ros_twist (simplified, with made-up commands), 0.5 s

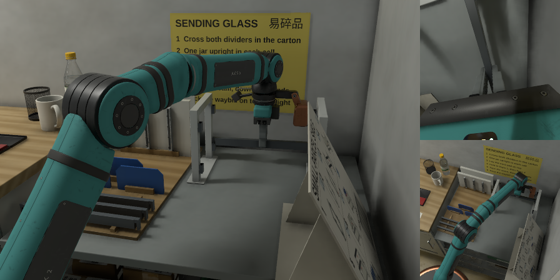R 979 34 69, 1 -1 -100, 89 45 0, 11. Base. Camera 33 -552 509, 71 60 -36, 64 -77 -2

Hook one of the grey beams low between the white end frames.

twist: {linear: {x: 0.000, y: 0.000, z: -0.018}, angular: {x: 0.00, y: 0.00, z: 0.00}}
gripper: {position: 0.029}
cmd_vel: {linear: {x: 0.000, y: 0.000}, angular: {z: 0.000}}
